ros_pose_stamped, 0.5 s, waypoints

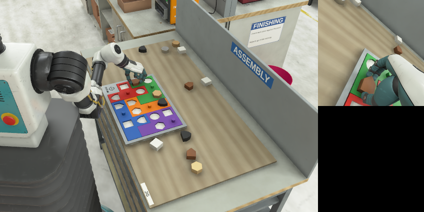R 535 -292 46, -1 0 -100, 40 -92 0, 33, tips 15 22 124, 24 70 125, 6 69 125, -10 43 56, -22 42 51. Base. Camera -692 -485 1021, 73 5 -68, 6 -100 0
pose: {position: {x: 0.5349, y: -0.2925, z: 0.0455}, orientation: {x: 0.979, y: 0.206, z: -0.005, w: 0.001}}
gripper: {position: 0.0327}
thumb: {thumb_x: 0.0151, thumb_y: 0.0219, thumb_z: 0.1243}
index: {index_x: 0.0235, index_y: 0.0698, index_z: 0.1253}
middle: {middle_x: 0.0060, middle_y: 0.0694, middle_z: 0.1254}
ring: {ring_x: -0.0100, ring_y: 0.0430, ring_z: 0.0557}
little: {little_x: -0.0219, little_y: 0.0422, little_z: 0.0509}
base: {forward: 0.0000, left: 0.0000, turn_left: 0.000}

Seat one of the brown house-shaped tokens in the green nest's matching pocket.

pose: {position: {x: 0.5349, y: -0.2926, z: 0.0449}, orientation: {x: 0.979, y: 0.206, z: -0.005, w: 0.001}}
gripper: {position: 0.0426}
thumb: {thumb_x: 0.0150, thumb_y: 0.0170, thumb_z: 0.1245}
index: {index_x: 0.0238, index_y: 0.0741, index_z: 0.1250}
middle: {middle_x: 0.0059, middle_y: 0.0756, middle_z: 0.1254}
ring: {ring_x: -0.0101, ring_y: 0.0436, ring_z: 0.0552}
little: {little_x: -0.0215, little_y: 0.0421, little_z: 0.0509}
